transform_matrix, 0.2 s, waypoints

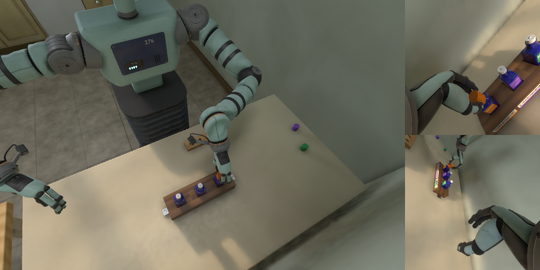R 467 -390 207, 38 -4 -92, 66 71 24, 45, tips 13 10 105, 21 67 105, 5 68 105. L 565 73 105, 0 0 -100, -100 6 0, 23, tips 12 -22 105, 20 -58 105, 5 -58 105. Base. Camera 750 -101 724, -48 26 -83, 46 89 1
right matrix: -0.646 0.661 0.382 0.467 0.702 0.711 -0.042 -0.390 -0.299 0.241 -0.923 0.207; gripper: 0.045; thumb: 0.013 0.010 0.105; index: 0.021 0.067 0.105; middle: 0.005 0.068 0.105
left matrix: -0.059 -0.998 0.002 0.565 -0.998 0.059 -0.002 0.073 0.001 -0.002 -1.000 0.105; gripper: 0.023; thumb: 0.012 -0.022 0.105; index: 0.020 -0.058 0.105; middle: 0.005 -0.058 0.105
base: 0.000 0.000 0.000

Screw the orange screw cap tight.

right matrix: -0.646 0.660 0.382 0.467 0.702 0.711 -0.042 -0.390 -0.299 0.241 -0.923 0.207; gripper: 0.044; thumb: 0.012 0.011 0.105; index: 0.020 0.067 0.106
left matrix: -0.049 -0.999 0.001 0.565 -0.999 0.049 0.006 0.074 -0.006 -0.001 -1.000 0.104; gripper: 0.019; thumb: 0.013 -0.022 0.104; index: 0.020 -0.053 0.105; middle: 0.005 -0.055 0.105
base: 0.001 -0.001 -0.001
